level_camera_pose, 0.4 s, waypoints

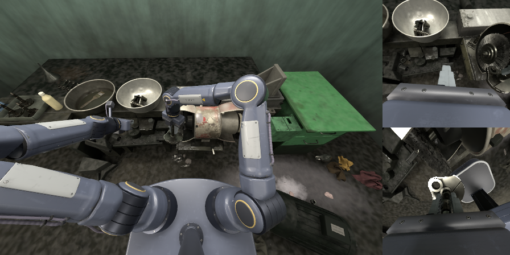R -99 607 388, -8 98 -16, 84 -2 -54, 24. L -324 553 408, 12 74 66, 98 -1 -18, 0. Base. Head 0 56. Camera 849, 0 83 56, 100 0 0
R475652347492598484584498446024 L419638352512574566598499482000 B500500500 E500500

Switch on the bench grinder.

R476651347492598483584498446000
